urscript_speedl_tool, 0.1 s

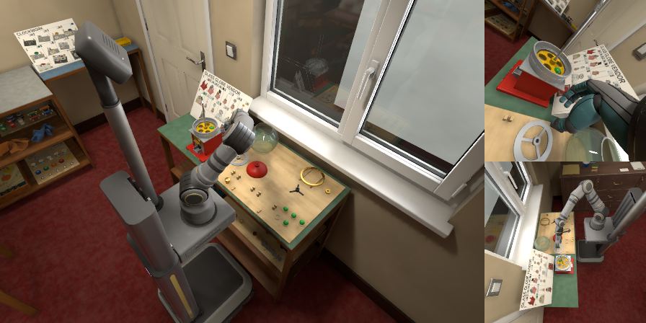R -66 937 1043, -5 100 -1, -35 -1 94, 32, tips 13 17 105, 20 62 105, 5 62 105. Base. Camera 1920, 0 74 68, 100 0 0

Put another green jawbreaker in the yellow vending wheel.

speedl(in_tool([-0.100, -0.243, 0.058, -0.02, 0.15, 0.13]), a=5)
rq_move(151)
set_thumb([0.000, 0.000, 0.000])
set_index([0.000, 0.000, 0.000])
set_middle([0.000, 0.000, 0.000])
set_base([0.000, 0.000, 0.00])
